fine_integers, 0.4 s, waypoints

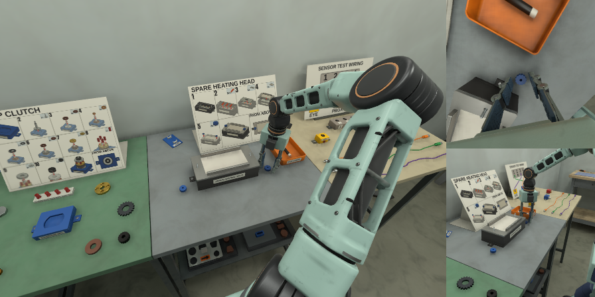R 498 -245 29, 0 2 -100, -74 -68 -1, 44. Base. Camera 0 110 650, 71 -22 -67, -30 -95 0
49817,-24514,2855,-28604,12595,163,4356,0,0,0

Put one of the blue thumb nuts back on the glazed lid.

49772,-24573,2638,-28612,12610,141,1754,4,0,0
